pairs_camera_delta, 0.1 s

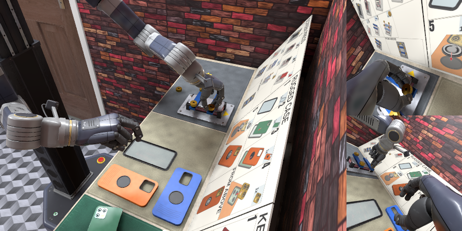R -117 67 679, 53 53 66, 80 -58 -18, 37, tips 15 20 125, 24 73 125, 6 73 125, -10 40 66, -21 39 59. L 128 -33 894, 2 75 66, -86 36 -38, 18, tips 15 -30 124, 24 -64 125, 6 -63 125, -10 -40 62, -21 -39 56. Base. Camera 635, -3 -75 -66

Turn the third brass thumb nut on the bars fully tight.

R: position x=+1 y=+0 z=+0 rotation rx=+0.0 ry=+0.0 rz=+0.1 grip=-1 thumb thumb_x=+0 thumb_y=+0 thumb_z=+0 ring ring_x=+0 ring_y=+1 ring_z=+0 little little_x=+0 little_y=+0 little_z=+0 | L: position x=+2 y=-1 z=+0 rotation rx=+0.8 ry=+20.8 rz=+17.7 grip=-15 thumb thumb_x=+1 thumb_y=-17 thumb_z=-5 index index_x=-1 index_y=+6 index_z=-2 middle middle_x=+0 middle_y=+6 middle_z=-3 ring ring_x=+0 ring_y=+0 ring_z=-3 little little_x=+1 little_y=+0 little_z=-1 | base forward=+0 left=+0 turn_left=+0.0
